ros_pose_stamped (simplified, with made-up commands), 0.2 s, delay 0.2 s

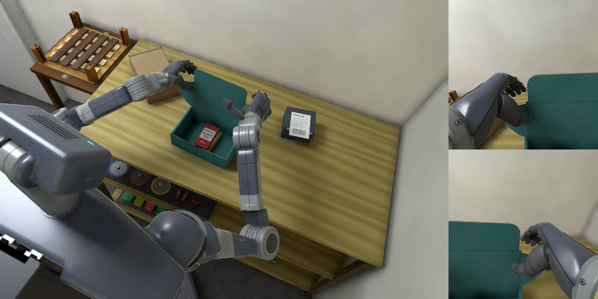R 641 -167 212, 49 45 -75, 86 -36 35, 55, tips 15 12 124, 21 82 125, 4 82 125, -12 83 122, -27 84 109. L 651 51 213, 46 -49 -74, -89 -30 -35, 52, tips 15 -14 124, 21 -80 126, 4 -82 125, -13 -83 122, -27 -85 109. Base. Camera -64 -339 1053, 50 17 -85, 42 -91 7
right_pose: {position: {x: 0.6407, y: -0.1667, z: 0.2116}, orientation: {x: -0.746, y: -0.563, z: -0.354, w: 0.035}}
right_gripper: {position: 0.0547}
right_thumb: {thumb_x: 0.0152, thumb_y: 0.0122, thumb_z: 0.1243}
right_index: {index_x: 0.0207, index_y: 0.0818, index_z: 0.1254}
right_middle: {middle_x: 0.0044, middle_y: 0.0821, middle_z: 0.1255}
right_ring: {ring_x: -0.0122, ring_y: 0.0829, ring_z: 0.1219}
right_little: {little_x: -0.0275, little_y: 0.0842, little_z: 0.1092}
left_pose: {position: {x: 0.6506, y: 0.0508, z: 0.2127}, orientation: {x: 0.723, y: -0.591, z: 0.355, w: 0.048}}
left_gripper: {position: 0.0522}
left_thumb: {thumb_x: 0.0151, thumb_y: -0.0136, thumb_z: 0.1245}
left_index: {index_x: 0.0211, index_y: -0.0801, index_z: 0.1255}
left_middle: {middle_x: 0.0041, middle_y: -0.0815, middle_z: 0.1254}
left_ring: {ring_x: -0.0127, ring_y: -0.0828, ring_z: 0.1217}
left_little: {little_x: -0.0275, little_y: -0.0848, little_z: 0.1087}
base: {forward: 0.0000, left: 0.0000, turn_left: 0.000}

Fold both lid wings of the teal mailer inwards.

right_pose: {position: {x: 0.6420, y: -0.1665, z: 0.2030}, orientation: {x: -0.746, y: -0.563, z: -0.354, w: 0.034}}
right_gripper: {position: 0.0553}
right_thumb: {thumb_x: 0.0149, thumb_y: 0.0118, thumb_z: 0.1244}
right_index: {index_x: 0.0207, index_y: 0.0814, index_z: 0.1255}
right_middle: {middle_x: 0.0044, middle_y: 0.0819, middle_z: 0.1251}
right_ring: {ring_x: -0.0122, ring_y: 0.0827, ring_z: 0.1219}
right_little: {little_x: -0.0275, little_y: 0.0845, little_z: 0.1093}
left_pose: {position: {x: 0.6514, y: 0.0488, z: 0.2042}, orientation: {x: 0.723, y: -0.591, z: 0.355, w: 0.048}}
left_gripper: {position: 0.0544}
left_thumb: {thumb_x: 0.0151, thumb_y: -0.0124, thumb_z: 0.1244}
left_index: {index_x: 0.0211, index_y: -0.0815, index_z: 0.1255}
left_middle: {middle_x: 0.0041, middle_y: -0.0811, middle_z: 0.1253}
left_ring: {ring_x: -0.0128, ring_y: -0.0833, ring_z: 0.1217}
base: {forward: 0.0002, left: -0.0001, turn_left: 0.000}
